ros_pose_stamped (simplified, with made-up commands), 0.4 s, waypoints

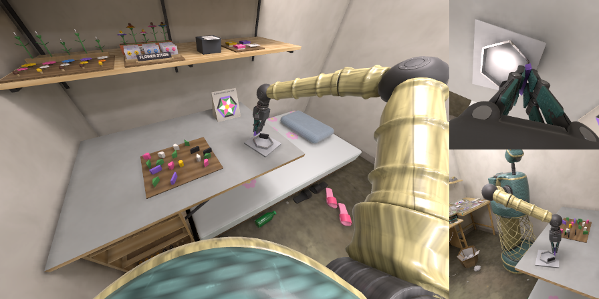R 836 -354 97, 1 0 -100, 84 54 1, 9. Base. Head -10 44. Camera 131 -16 653, 71 -13 -70, -18 -98 0
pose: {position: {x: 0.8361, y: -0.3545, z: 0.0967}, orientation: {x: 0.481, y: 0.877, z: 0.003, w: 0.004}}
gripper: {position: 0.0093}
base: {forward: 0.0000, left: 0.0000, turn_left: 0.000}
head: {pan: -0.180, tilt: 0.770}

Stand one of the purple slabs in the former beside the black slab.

pose: {position: {x: 0.8366, y: -0.3575, z: 0.0900}, orientation: {x: 0.480, y: 0.877, z: 0.001, w: 0.005}}
gripper: {position: 0.0065}
